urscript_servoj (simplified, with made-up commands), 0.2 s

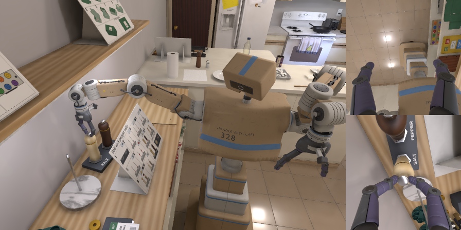R joints -23 131 -58 46 -1 81 39, 208 -772 215, 0 0 -100, 34 94 0, 19, tips 0 -18 145, 0 17 146. L joints 163 -3 -146 79 -50 80 -107, 378 157 342, 0 0 -100, 0 -100 0, 126, tips 0 75 146, 0 -74 147. Torso joints 463. Base. Camera 948 -182 902, -81 -16 -56, -20 98 1
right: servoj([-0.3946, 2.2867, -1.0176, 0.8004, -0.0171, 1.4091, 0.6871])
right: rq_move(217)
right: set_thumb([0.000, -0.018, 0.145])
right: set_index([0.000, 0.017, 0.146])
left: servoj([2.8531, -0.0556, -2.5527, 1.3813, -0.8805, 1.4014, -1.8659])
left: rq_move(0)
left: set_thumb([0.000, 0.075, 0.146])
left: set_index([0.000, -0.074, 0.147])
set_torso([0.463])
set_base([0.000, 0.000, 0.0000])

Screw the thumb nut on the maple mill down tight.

right: servoj([-0.4201, 2.2837, -0.9480, 0.7765, -0.2470, 1.4161, 0.9773])
right: rq_move(247)
right: set_thumb([0.000, -0.008, 0.142])
right: set_index([0.000, 0.001, 0.140])
set_base([0.000, 0.000, 0.0005])
